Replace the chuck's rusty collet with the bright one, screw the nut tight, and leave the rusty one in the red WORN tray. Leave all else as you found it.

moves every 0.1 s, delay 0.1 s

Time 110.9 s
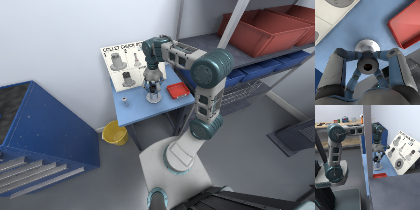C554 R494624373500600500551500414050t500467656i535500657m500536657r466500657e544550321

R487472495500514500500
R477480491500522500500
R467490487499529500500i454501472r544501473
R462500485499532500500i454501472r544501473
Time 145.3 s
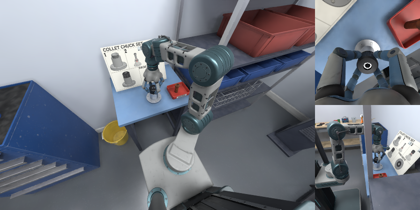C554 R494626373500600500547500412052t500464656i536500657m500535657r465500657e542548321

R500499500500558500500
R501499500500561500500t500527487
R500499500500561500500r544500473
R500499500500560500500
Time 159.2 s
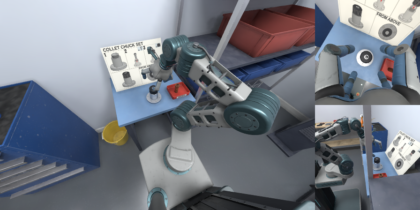C554 R498600367469584544595529511099t500441657i559500657m500559658r441500658e564559289

R507490491507498504500
R502497496
hold
R499500500
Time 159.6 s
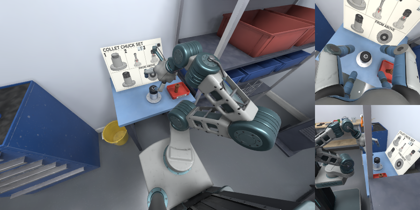C554 R501596364463578550593533516099t500441657i559500657m500559658r441500658e570570282

hold
hold
hold
hold
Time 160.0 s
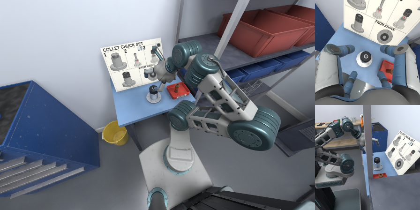C554 R501596364463579550593533516099t500441657i559500657m500559658r441500658e570570282

hold
hold
hold
hold
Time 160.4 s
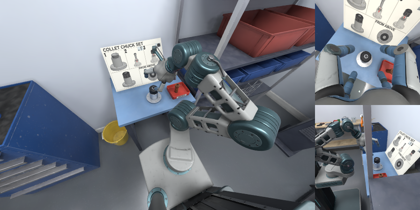C554 R501596364463579550593533516099t500441657i559500657m500559658r441500658e570570282

done
